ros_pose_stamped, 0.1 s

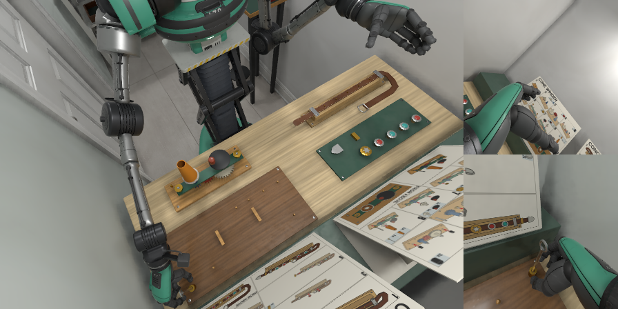R 654 -463 42, 29 24 -93, 65 -76 0, 20, tips 15 23 124, 15 71 125, 6 43 75, -10 40 66, -22 39 60. L 486 260 391, 80 -60 -5, -60 -80 -2, 96, tips 15 12 123, 21 -106 124, 4 -106 125, -13 -107 122, -28 -104 102. Base. Camera 684 -247 770, -40 14 -91, 51 86 -9
right_pose: {position: {x: 0.6536, y: -0.4628, z: 0.0422}, orientation: {x: -0.921, y: -0.338, z: -0.182, w: 0.065}}
right_gripper: {position: 0.0197}
right_thumb: {thumb_x: 0.0152, thumb_y: 0.0225, thumb_z: 0.1239}
right_index: {index_x: 0.0154, index_y: 0.0712, index_z: 0.1252}
right_middle: {middle_x: 0.0064, middle_y: 0.0432, middle_z: 0.0746}
right_ring: {ring_x: -0.0099, ring_y: 0.0403, ring_z: 0.0663}
right_little: {little_x: -0.0216, little_y: 0.0393, little_z: 0.0598}
left_pose: {position: {x: 0.4864, y: 0.2599, z: 0.3912}, orientation: {x: 0.684, y: -0.236, z: 0.658, w: 0.209}}
left_gripper: {position: 0.0960}
left_thumb: {thumb_x: 0.0151, thumb_y: 0.0120, thumb_z: 0.1231}
left_index: {index_x: 0.0211, index_y: -0.1056, index_z: 0.1242}
left_middle: {middle_x: 0.0040, middle_y: -0.1062, middle_z: 0.1253}
left_ring: {ring_x: -0.0126, ring_y: -0.1069, ring_z: 0.1215}
left_little: {little_x: -0.0281, little_y: -0.1044, little_z: 0.1022}
base: {forward: 0.0000, left: 0.0000, turn_left: 0.000}

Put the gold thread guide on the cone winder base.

right_pose: {position: {x: 0.6542, y: -0.4626, z: 0.0399}, orientation: {x: -0.921, y: -0.337, z: -0.183, w: 0.064}}
right_gripper: {position: 0.0195}
right_thumb: {thumb_x: 0.0153, thumb_y: 0.0225, thumb_z: 0.1239}
right_index: {index_x: 0.0154, index_y: 0.0713, index_z: 0.1251}
right_middle: {middle_x: 0.0064, middle_y: 0.0432, middle_z: 0.0747}
right_ring: {ring_x: -0.0099, ring_y: 0.0405, ring_z: 0.0659}
right_little: {little_x: -0.0213, little_y: 0.0393, little_z: 0.0596}
left_pose: {position: {x: 0.4860, y: 0.2598, z: 0.3914}, orientation: {x: 0.684, y: -0.236, z: 0.658, w: 0.209}}
base: {forward: 0.0002, left: 0.0000, turn_left: 0.000}
